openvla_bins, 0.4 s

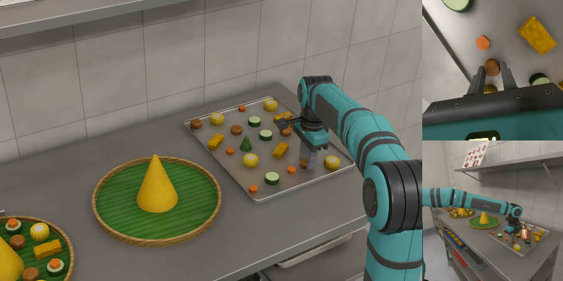R 267 57 1633, -1 81 59, -37 -55 75, 30. Base. Camera 1023, 2 -81 -58

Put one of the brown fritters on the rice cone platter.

103 107 96 128 128 128 68 128 128 128
